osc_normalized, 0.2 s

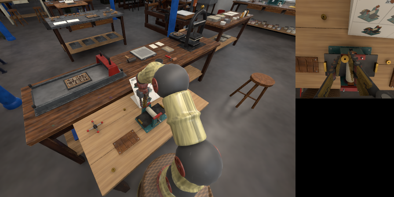R 586 -104 159, 0 0 -100, 25 -97 0, 23. Base. Head -29 48. Camera 47 152 906, 58 -32 -75, -48 -88 0

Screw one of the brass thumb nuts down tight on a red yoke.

[0.002, -0.003, -0.001, 0.000, 0.001, -0.194, 0.50, 0.000, 0.000, 0.000, 0.000, 0.000]
